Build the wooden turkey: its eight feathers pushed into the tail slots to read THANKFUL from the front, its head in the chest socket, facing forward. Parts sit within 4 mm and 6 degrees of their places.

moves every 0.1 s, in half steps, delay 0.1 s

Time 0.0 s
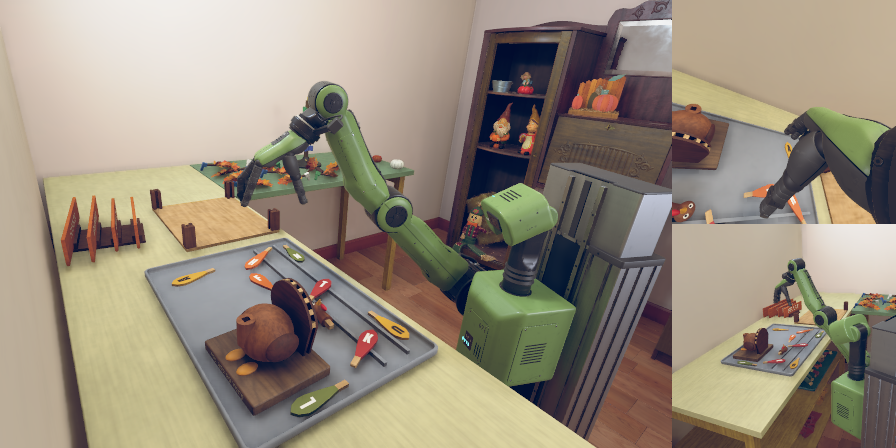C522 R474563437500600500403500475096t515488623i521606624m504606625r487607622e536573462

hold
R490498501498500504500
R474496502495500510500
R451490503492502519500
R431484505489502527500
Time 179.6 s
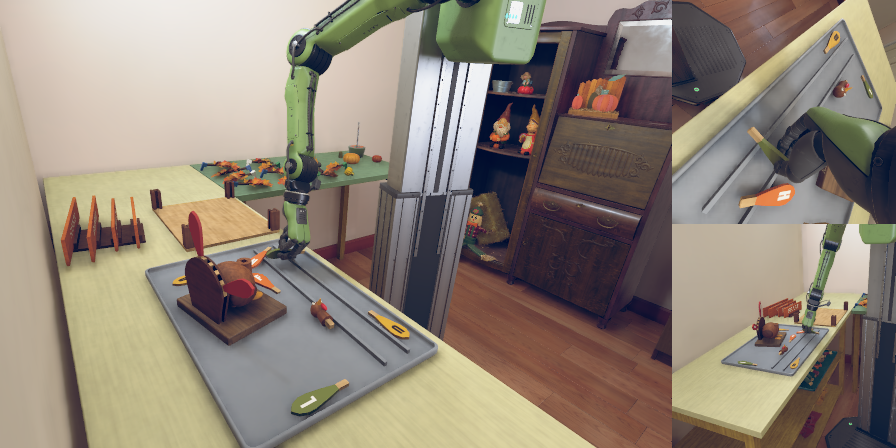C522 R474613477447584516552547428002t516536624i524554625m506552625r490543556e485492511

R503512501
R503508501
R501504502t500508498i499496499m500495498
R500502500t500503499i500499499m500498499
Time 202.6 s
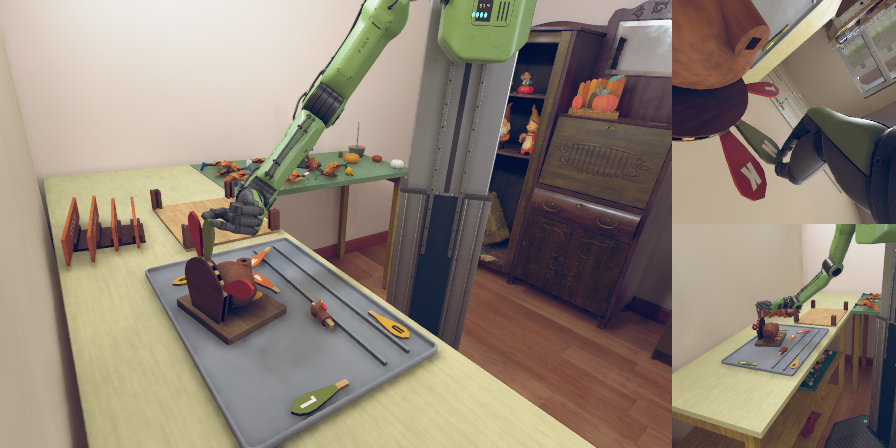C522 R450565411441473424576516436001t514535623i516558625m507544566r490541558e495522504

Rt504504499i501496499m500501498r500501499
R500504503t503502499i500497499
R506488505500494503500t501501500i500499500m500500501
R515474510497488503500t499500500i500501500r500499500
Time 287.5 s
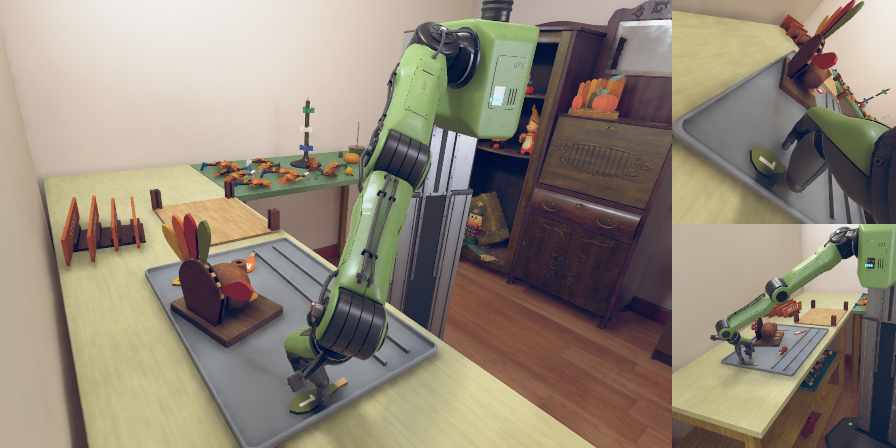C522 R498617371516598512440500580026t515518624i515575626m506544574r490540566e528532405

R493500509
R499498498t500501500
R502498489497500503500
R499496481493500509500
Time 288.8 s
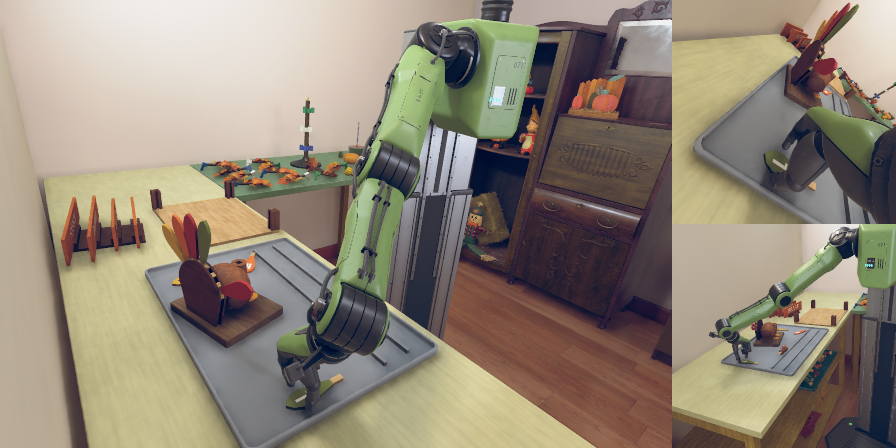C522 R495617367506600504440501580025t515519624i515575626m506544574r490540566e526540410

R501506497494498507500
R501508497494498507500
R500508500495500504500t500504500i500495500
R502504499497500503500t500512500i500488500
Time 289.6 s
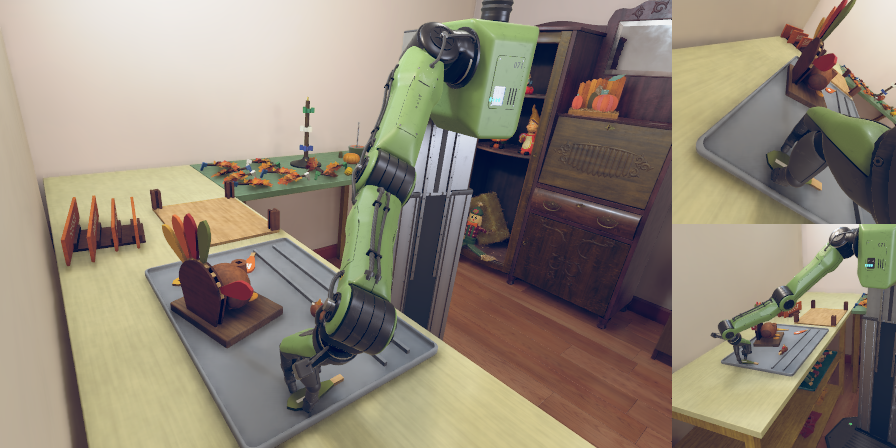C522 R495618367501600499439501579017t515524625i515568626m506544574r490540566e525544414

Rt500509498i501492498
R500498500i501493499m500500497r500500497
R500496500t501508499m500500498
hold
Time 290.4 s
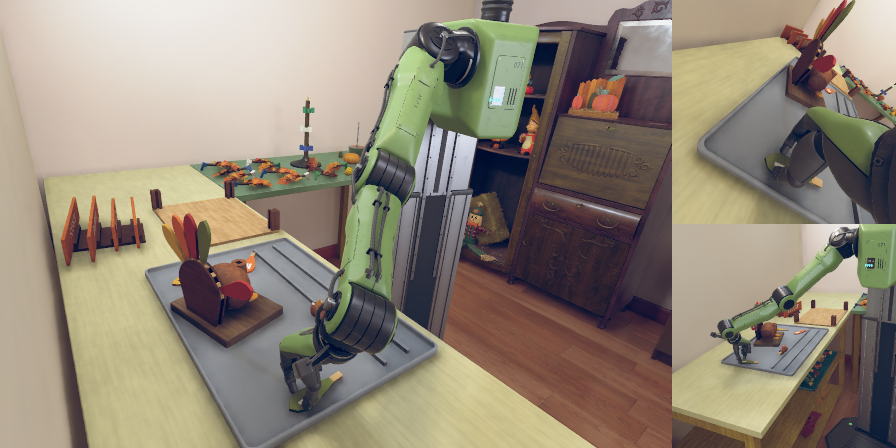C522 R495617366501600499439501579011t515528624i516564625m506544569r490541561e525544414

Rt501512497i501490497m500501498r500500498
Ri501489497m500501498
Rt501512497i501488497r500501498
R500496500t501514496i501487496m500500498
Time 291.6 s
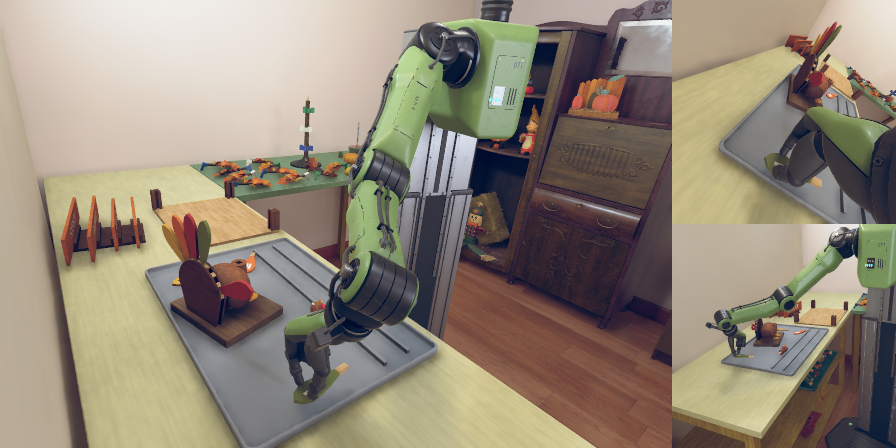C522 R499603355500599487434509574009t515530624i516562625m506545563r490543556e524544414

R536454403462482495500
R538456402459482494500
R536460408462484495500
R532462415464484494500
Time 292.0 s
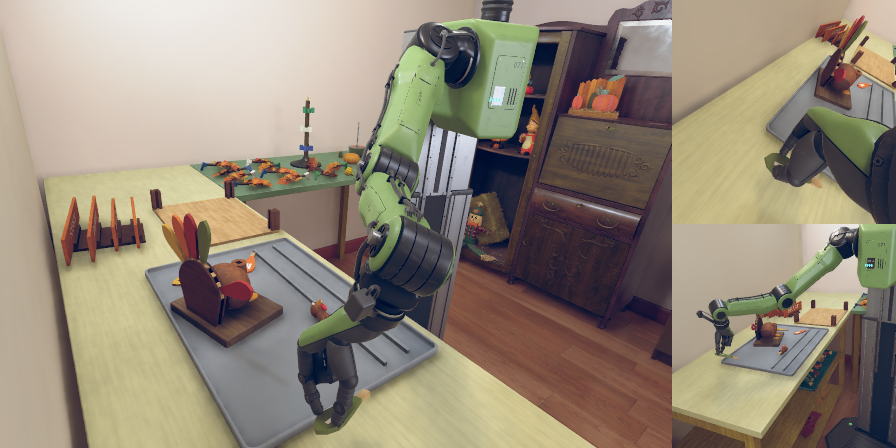C522 R507593334507592461426531560009t515530624i515562625m506546563r490543556e527541411

R526470433471486496500
R519480454480490497500
R511490477
R504496492
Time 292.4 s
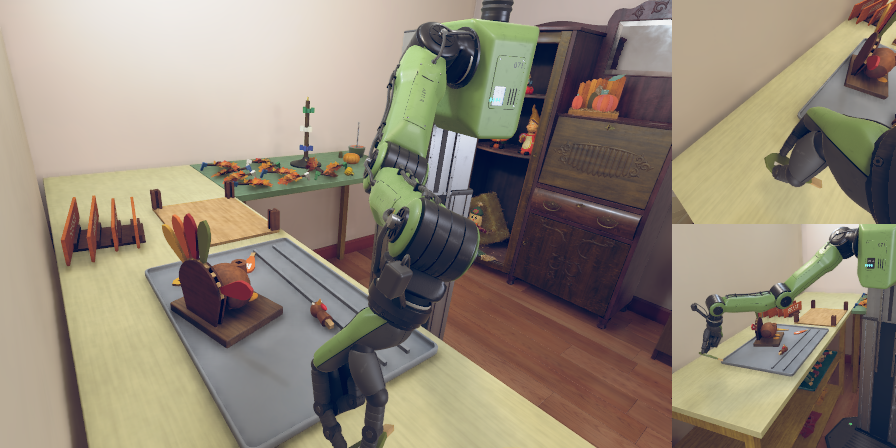C522 R511587321513583446422542547009t515530624i515562625m506546563r490543556e529539409

hold
R500500500
B500500499
B500500491
B500500475
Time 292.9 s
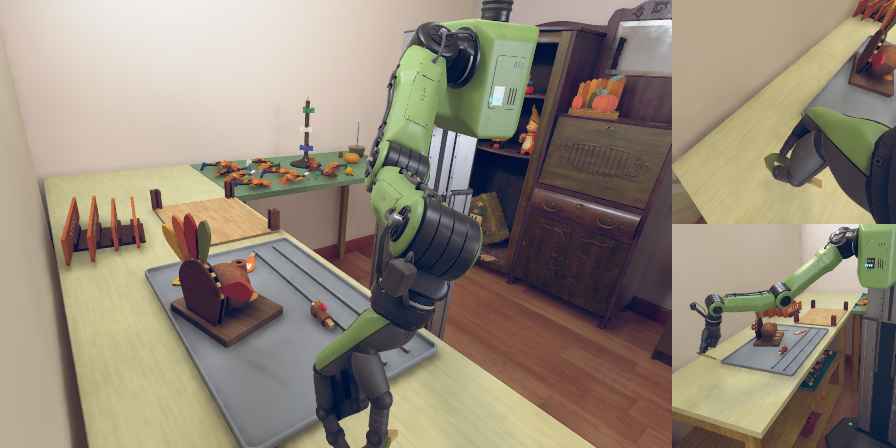C522 R512587320514583445423543546009t515530624i515562625m506546563r490543556e529539409

R496500501 B500500457
B500500444
R496500502 B500500435
R498500501 B500500431
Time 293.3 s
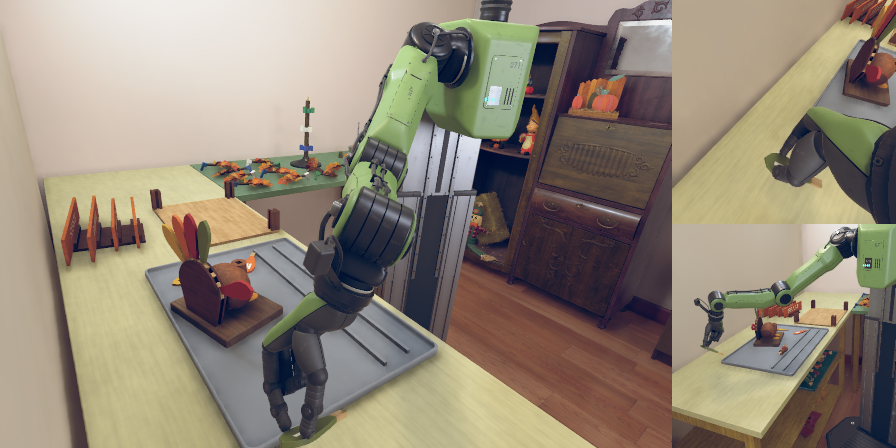C522 R487587332506583444429543556009t515530624i515562625m506546563r490543556e514539419

B500500433
B500500442
B500500453
B500500468
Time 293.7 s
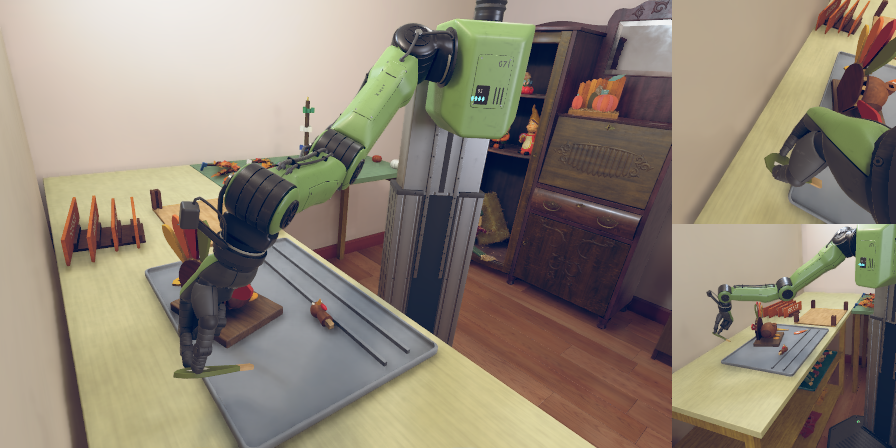C522 R456587353496583444441543568009t515530624i515562625m506546563r490543556e500539432

R504498499 B500500485
R506498498
B500500500
B500500497
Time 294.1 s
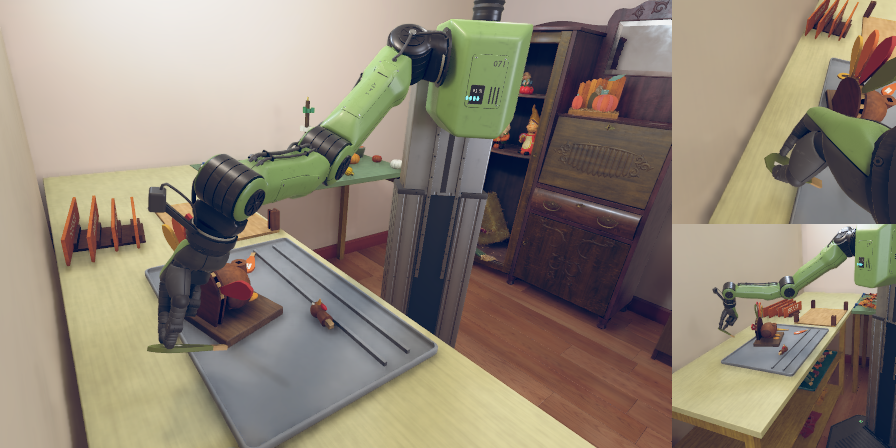C522 R450587358493583444444543571009t515530624i515562625m506546563r490543556e498539435

B500500494
R499500501 B500500492
B500500491
B500500489
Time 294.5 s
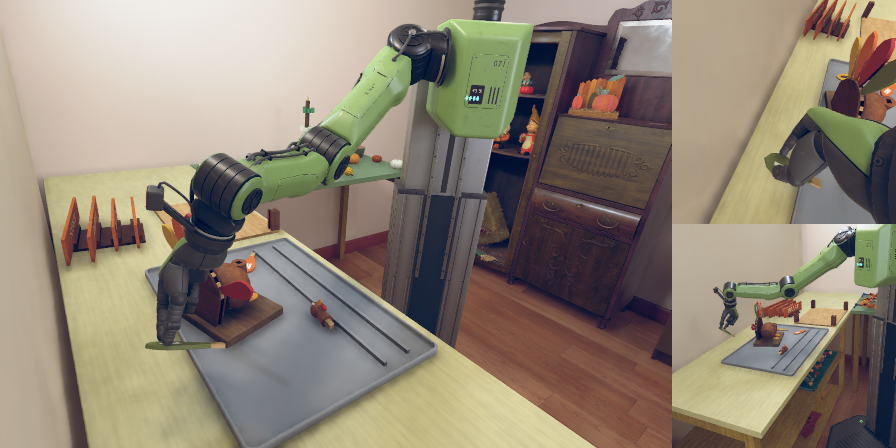C522 R448587361492583444445543572009t515530624i515562625m506546563r490543556e497539436

B500500488
B500500487
B500500486
B500500484
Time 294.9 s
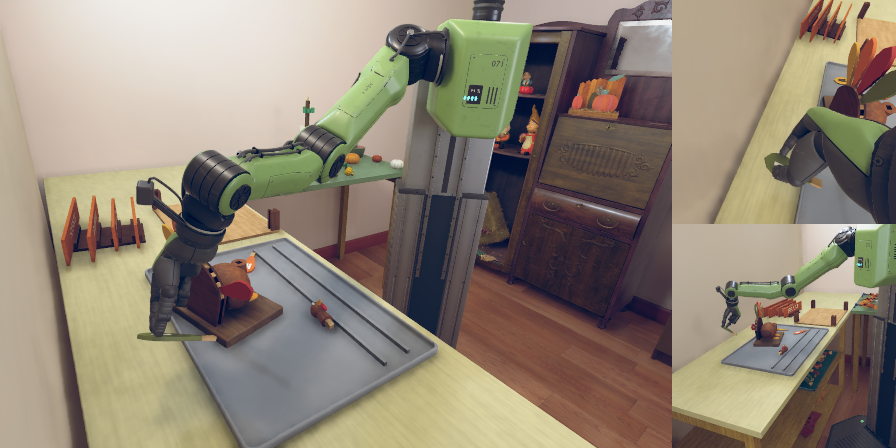C522 R443587366490583445448543574009t515530624i515562625m506546563r490543556e494539440

B500500484
B500500483
B500500483
B500500482
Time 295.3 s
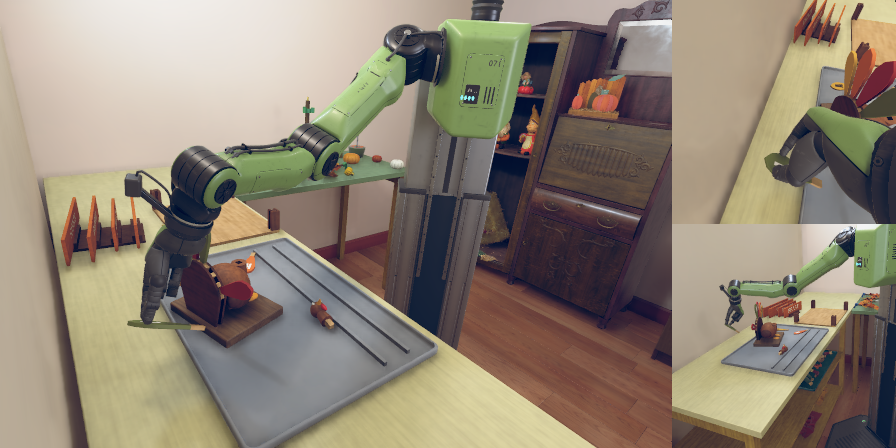C522 R436587373488583445452543576009t515530624i515562625m506546563r490543556e491539444

B500500482
B500500482
B500500482
B500500483
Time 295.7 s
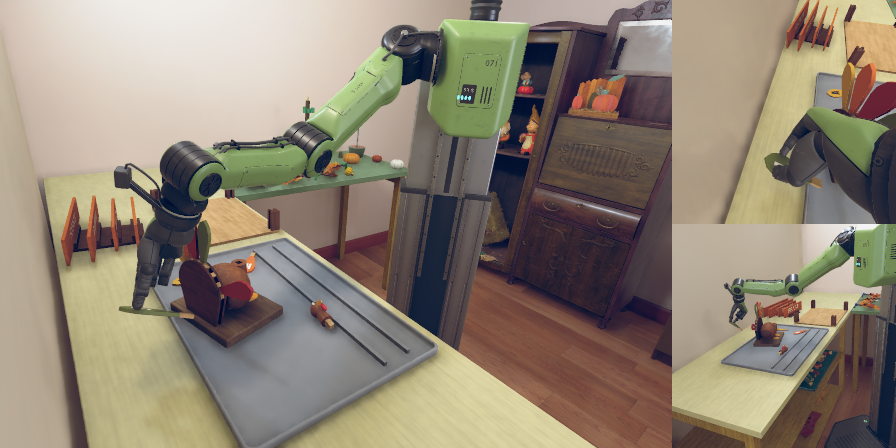C522 R429587381485583446456543579009t515530624i515562625m506546563r490543556e488539450

B500500483
B500500484
B500500484
B500500486
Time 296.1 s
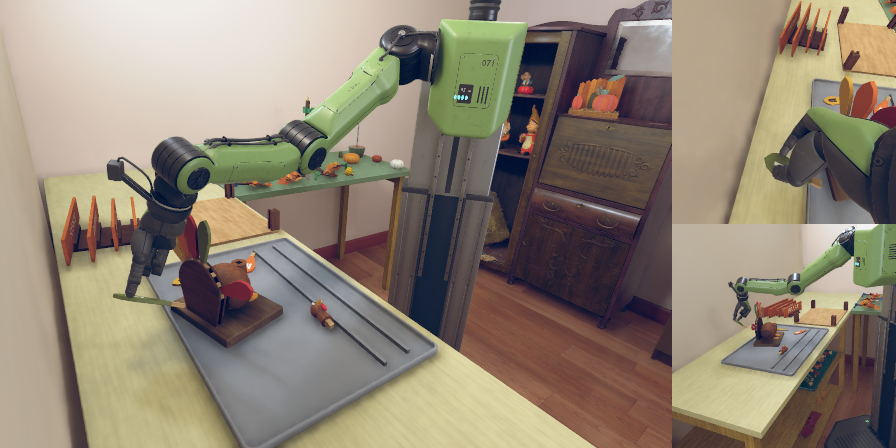C522 R423587389482583447460543581009t515530624i515562625m506546563r490543556e485539454

B500500487
B500500488
B500500489
B500500491
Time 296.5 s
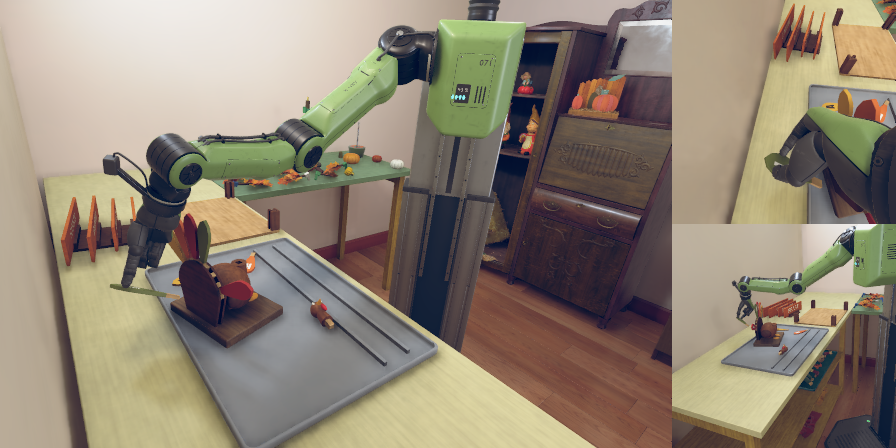C522 R418587395480583448463543582009t515530624i515562625m506546563r490543556e483539458

B500500492
B500500493
B500500495
hold
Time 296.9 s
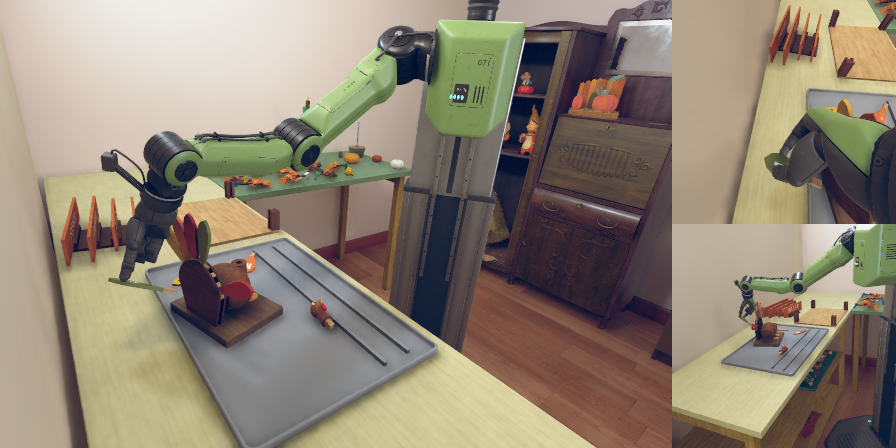C522 R416587399479583448465543583009t515530624i515562625m506546563r490543556e482539460

hold
hold
B500500499
hold
B500500498
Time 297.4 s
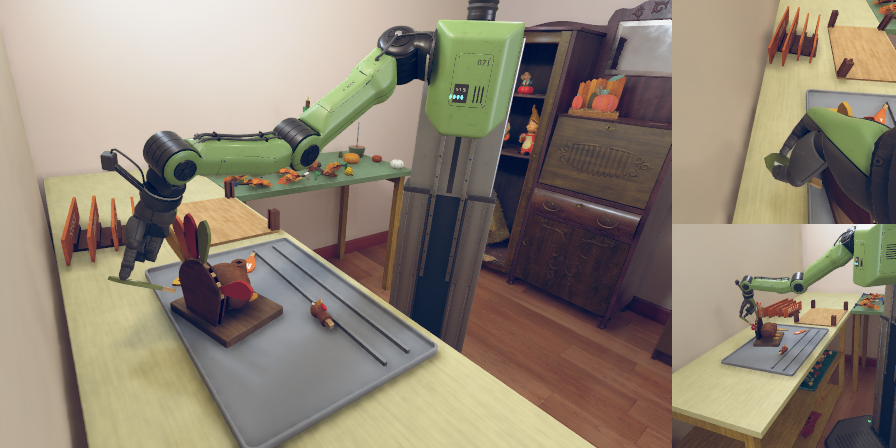C522 R416587400479583448465543583009t515530624i515562625m506546563r490543556e482539460

B500500497
B500500496
B500500496
B500500495
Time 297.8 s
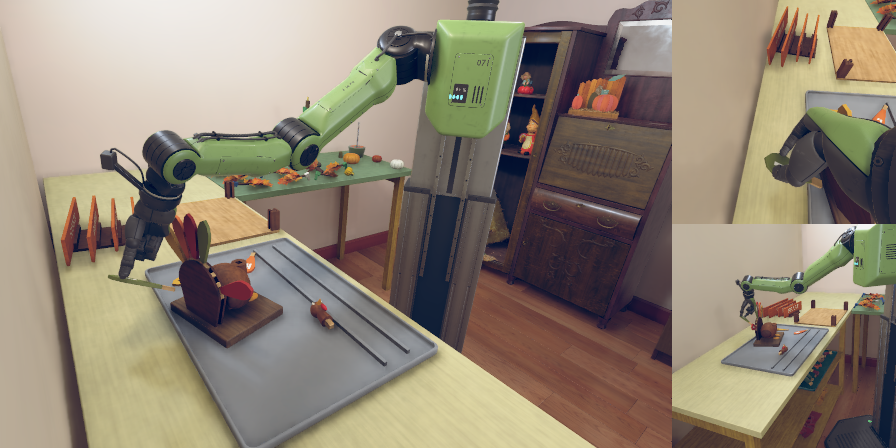C522 R415587401478583448466543583009t515530624i515562625m506546563r490543556e482539461

B500500495
B500500494
B500500494
B500500493
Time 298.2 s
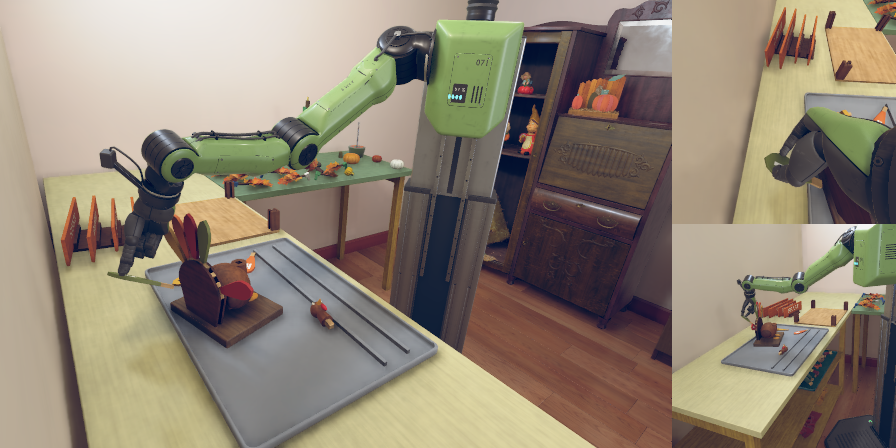C522 R413587404477583449467543584009t515530624i515562625m506546563r490543556e481539463

B500500493
B500500493
B500500493
B500500492
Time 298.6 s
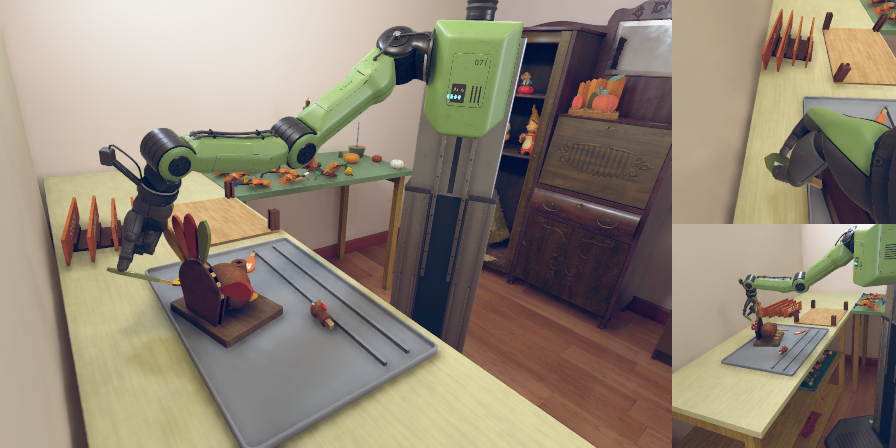C522 R411587407476583449469543585009t515530624i515562625m506546563r490543556e480539465

B500500491
B500500491
B500500491
B500500491
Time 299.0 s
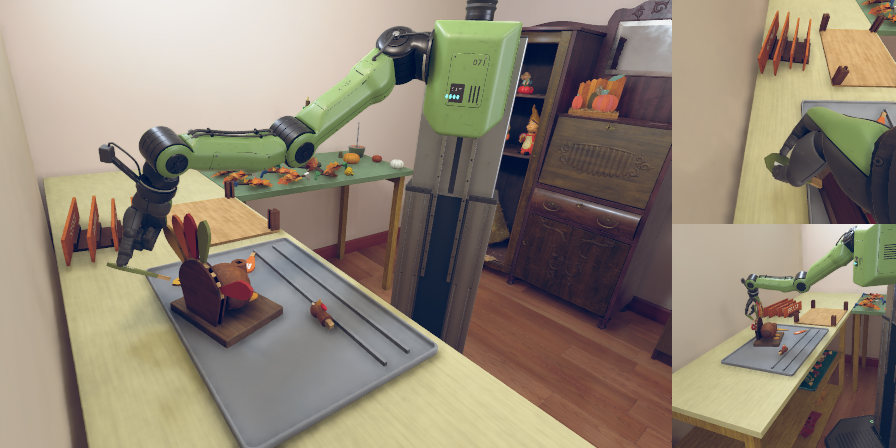C522 R408587412475583450471543585009t515530624i515562625m506546563r490543556e479539468

B500500491
B500500491
B500500491
B500500491
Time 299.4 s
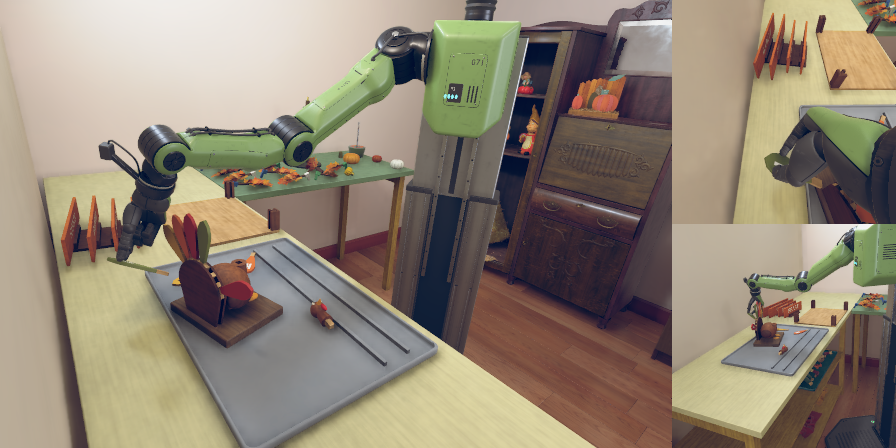C522 R406587417474583450473543586009t515530624i515562625m506546563r490543556e478539471

B500500491
B500500491
B500500491
B500500491
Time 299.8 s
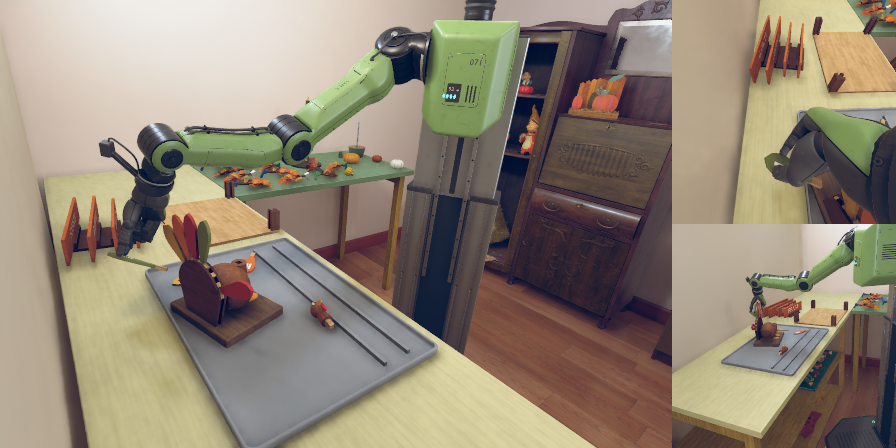C522 R404587421473583451475543587009t515530624i515562625m506546563r490543556e477539473

B500500492
B500500492
B500500492
B500500492
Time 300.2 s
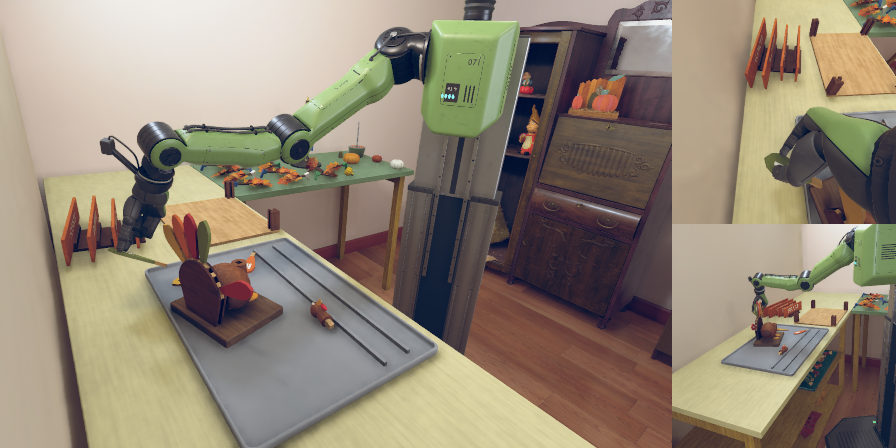C522 R402587426471583452478543587009t515530624i515562625m506546563r490543556e476539476

B500500493
B500500493
B500500494
B500500494
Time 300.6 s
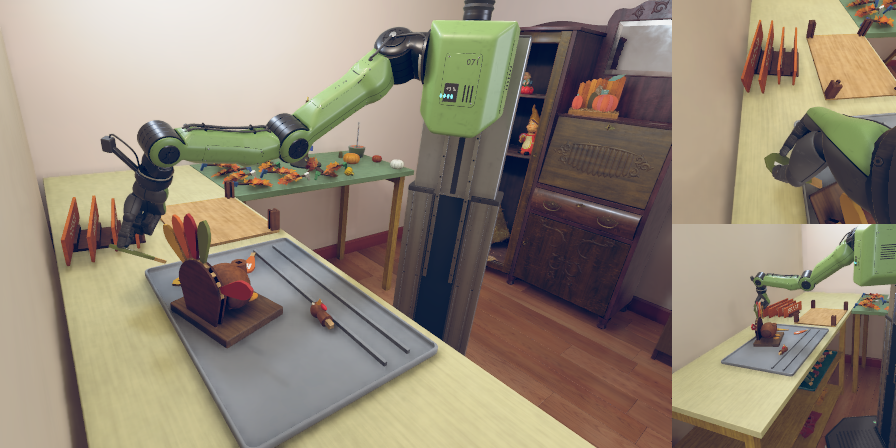C522 R400587430470583452480543588009t515530624i515562625m506546563r490543556e476539479

B500500494
B500500495
B500500496
B500500496
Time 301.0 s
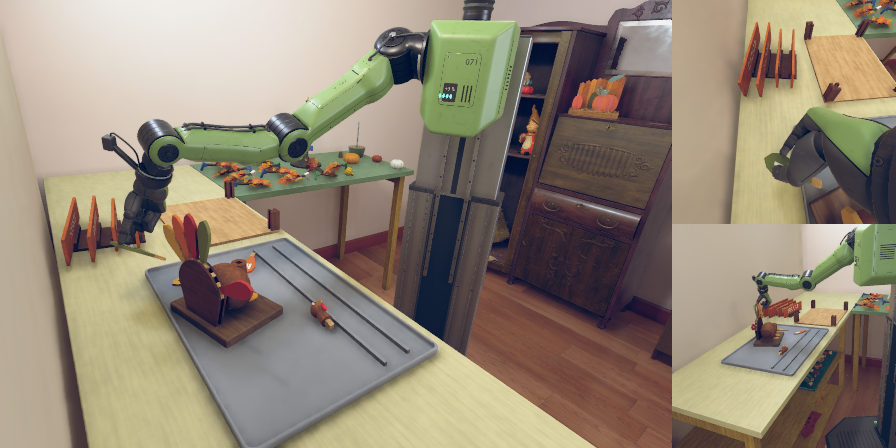C522 R399587432469583453481543588009t515530624i515562625m506546563r490543556e475539480

B500500496
B500500497
hold
B500500499
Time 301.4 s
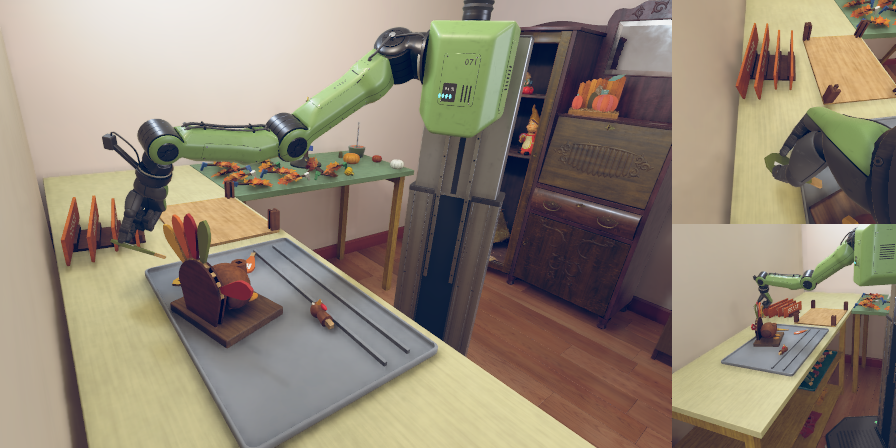C522 R398587434469583453482543588009t515530624i515562625m506546563r490543556e475539481

hold
B500500498
B500500489
B500500474
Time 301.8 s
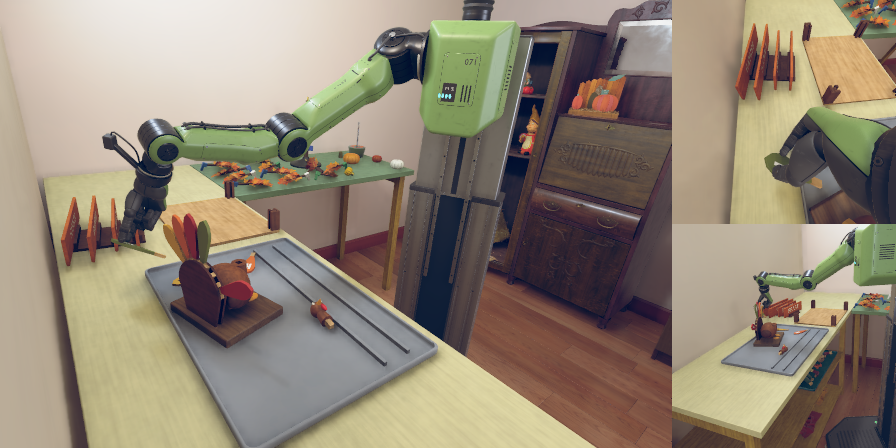C522 R398587435469583453482543588009t515530624i515562625m506546563r490543556e475539482

R499500504 B500500457
B500500444
R499500504 B500500435
B500500432
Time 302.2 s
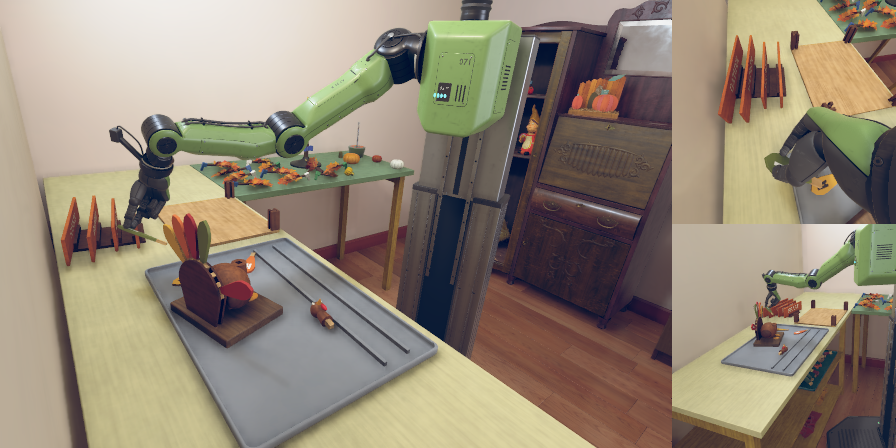C522 R391587457464583457492543590009t515530624i515562625m506546563r490543556e473539494

B500500433
B500500439
B500500450
B500500464
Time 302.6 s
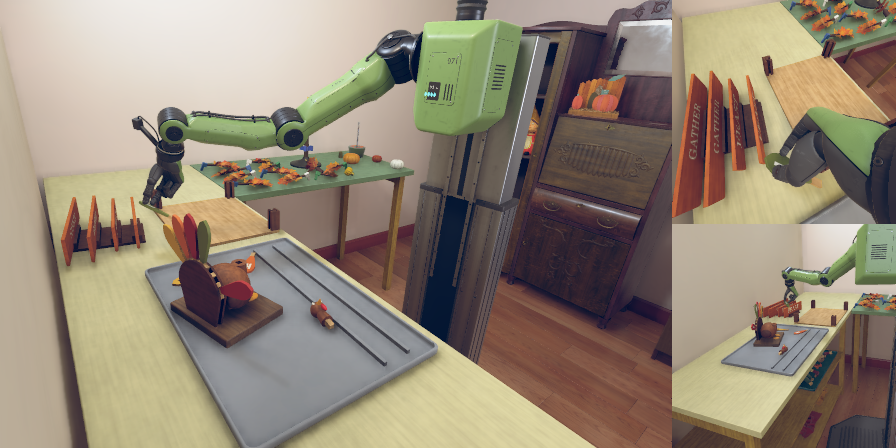C522 R385587500455583466512543590009t515530624i515562625m506546563r490543556e473539520

B500500481
R502498496
R502498494
hold
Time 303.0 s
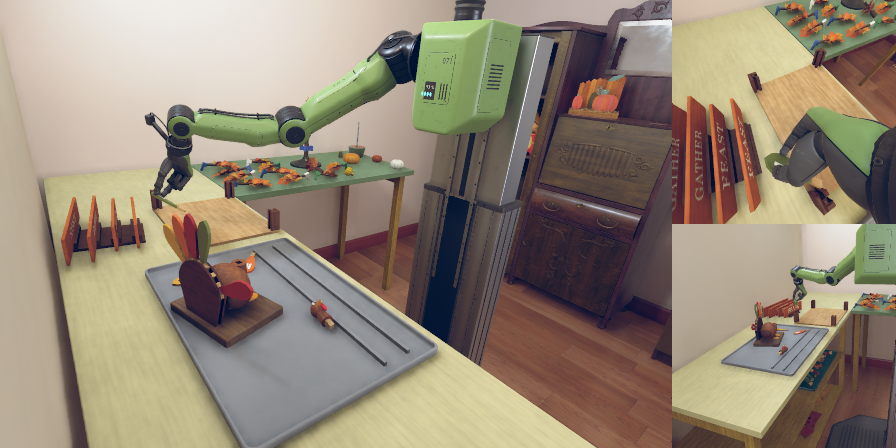C522 R385587510454583468516543589009t515530624i515562625m506546563r490543556e474539524

hold
R500500502
hold
R500500500
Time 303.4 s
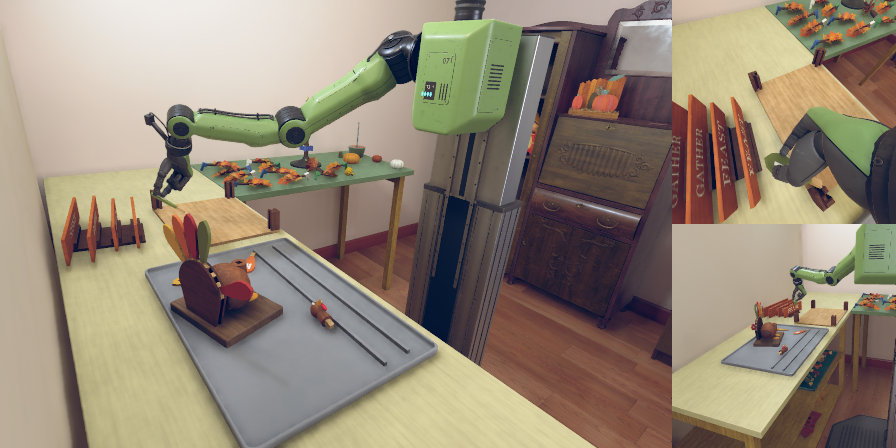C522 R385587509454583468516543589009t515530624i515562625m506546563r490543556e474539524

hold
hold
R506500482496500506500
R512502458492502512500
R520504430486502520500
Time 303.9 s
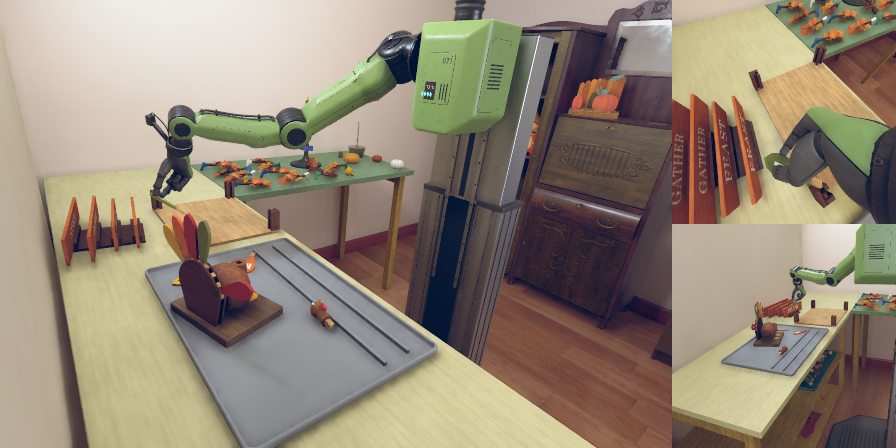C522 R385587507451581467515545588009t515530624i515562625m506546563r490543556e474540524

R528504412478502526500
R538504398470502530500
R542502392462500532500
R544502390456498532500
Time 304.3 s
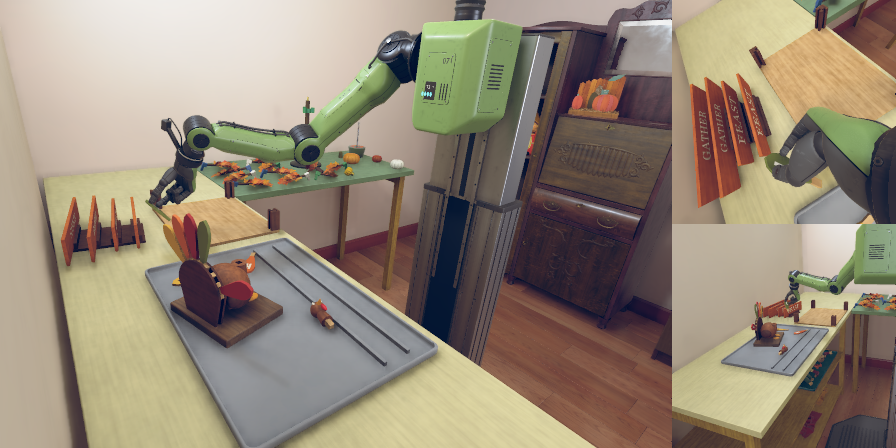C522 R391587487437563455506562578009t515530624i515562625m506546563r490543556e483550522

R546500392452496530500
R550500392448494528500
R552500392446492526500
R556500394446490524500
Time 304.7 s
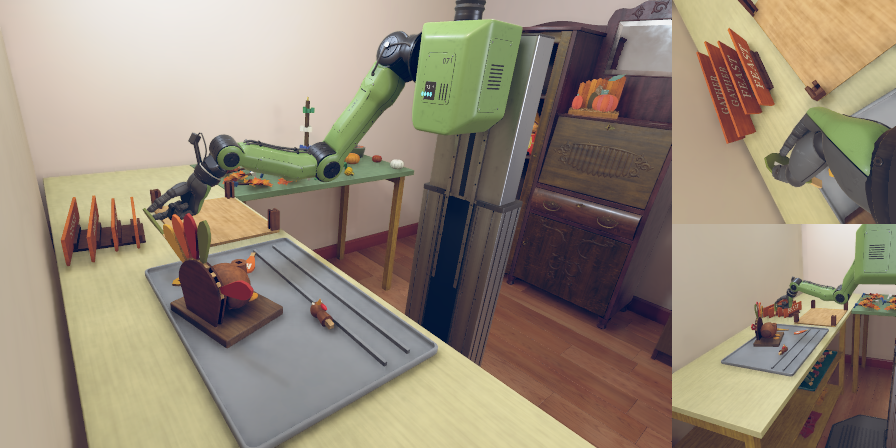C522 R402585461428523435486587547009t515530624i515562625m506546563r490543556e500563520

R558500396450490520500
R560506404458488516500
R560512414468488510500
R550516438482490506500
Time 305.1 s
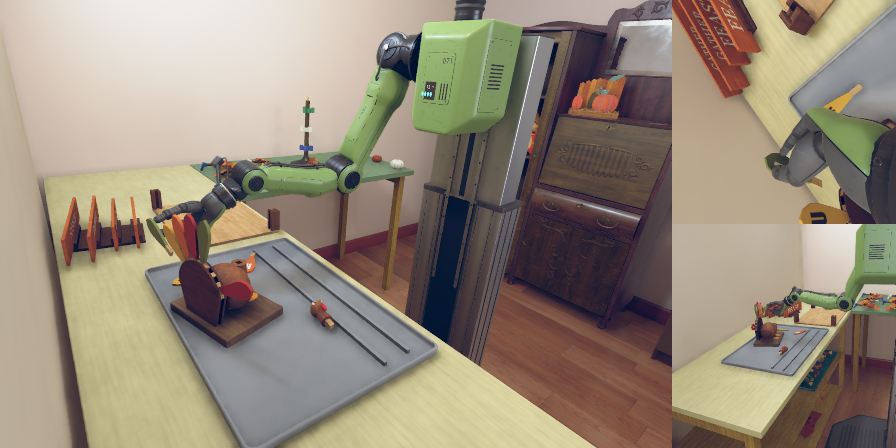C522 R414585441432493427473595516009t515530624i515562625m506546563r490543556e513569514

R536516460494492502500
R520510478
hold
hold
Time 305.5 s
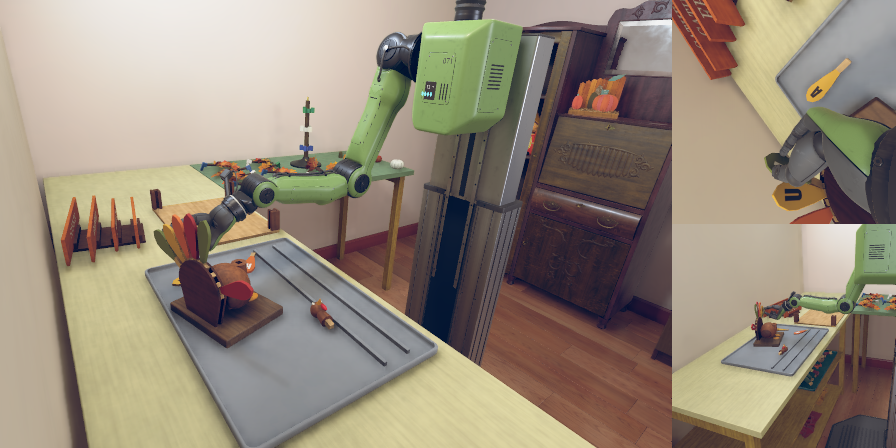C522 R419587436435490425471595512009t516530624i515562625m506546563r490543556e516570511

hold
hold
R498504502508498498500
R492506506512498498500
R494504504510498498500
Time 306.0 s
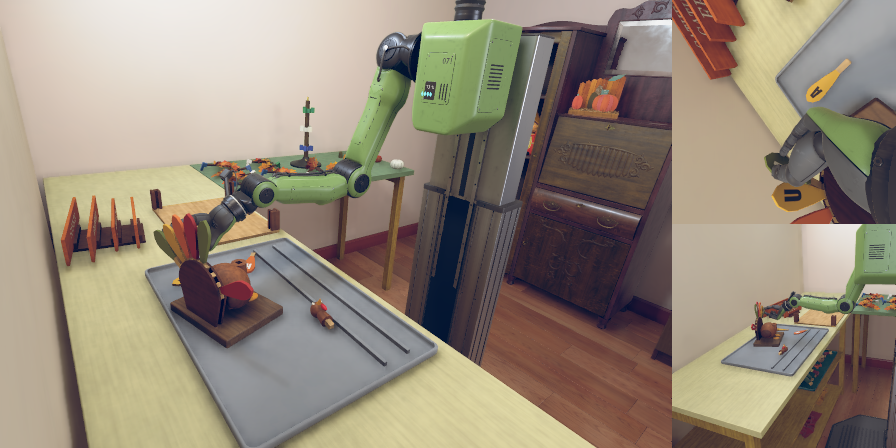C522 R419587436435493424472595515009t517530624i515562625m506546563r490543556e515569511

R498502500
hold
hold
hold
hold
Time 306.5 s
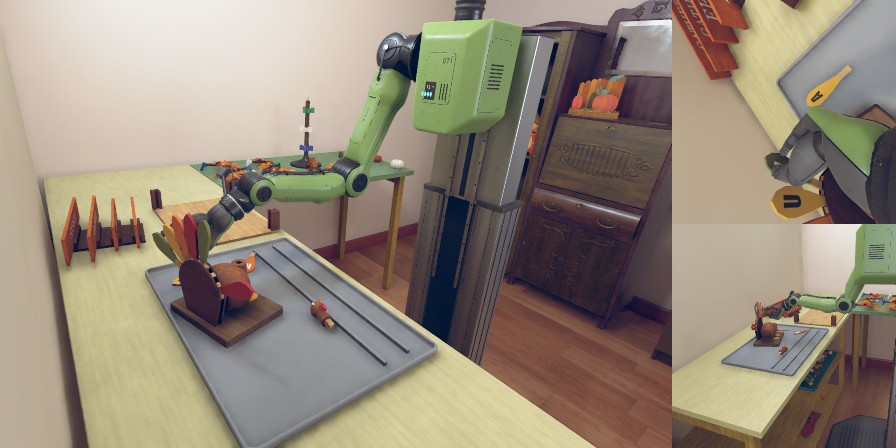C522 R418588436436496423472594518009t516530624i515562625m506546563r490543556e515569511

R498502500502498502500
R500502500
R502502498
hold
R504502498
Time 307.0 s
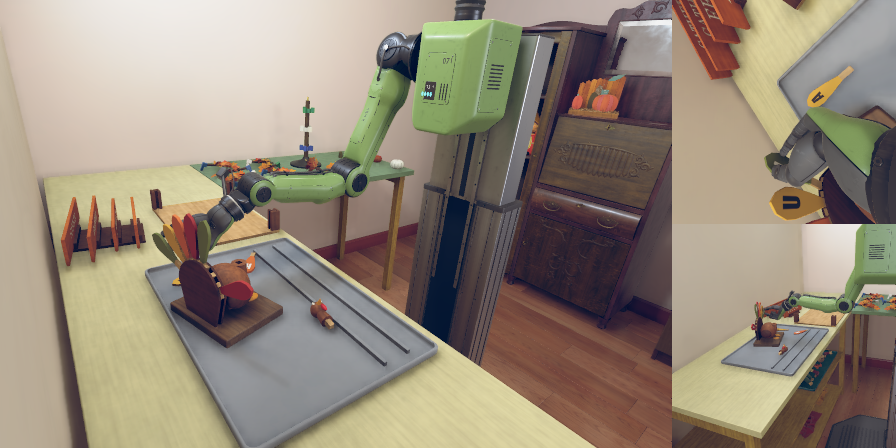C522 R418588436436496423471594519009t516530624i515562625m506546563r490543556e515569511

hold
R502500498
hold
hold
R504500496502500498500
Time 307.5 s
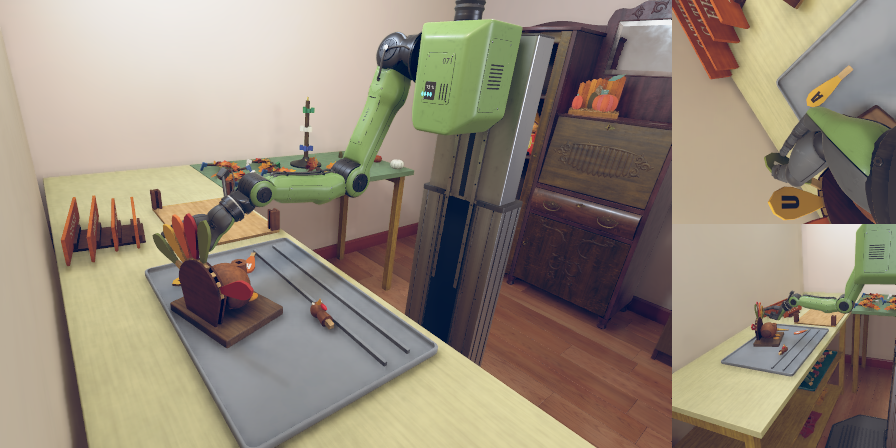C522 R418589436436496423471594519009t516530624i515562625m506546563r490543556e515569511

R506502494
R508504492500498498500
R508504492
R508504494
